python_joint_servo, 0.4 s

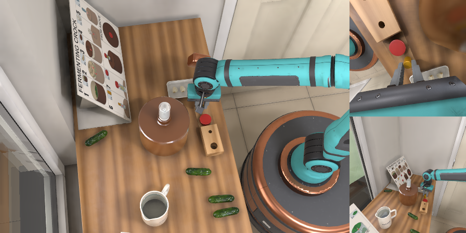R joints 11 -5 118 0 68 79, 566 -100 845, 0 0 -100, 100 1 0, 21. Camera 711 583 2224, -3 -42 -91, -100 0 4
arm.servo_j([0.195, -0.096, 2.055, -0.001, 1.183, 1.370])
arm.gripper.move(0.021)

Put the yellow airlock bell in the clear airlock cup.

arm.servo_j([0.196, -0.106, 2.023, -0.001, 1.225, 1.369])
arm.gripper.move(0.000)
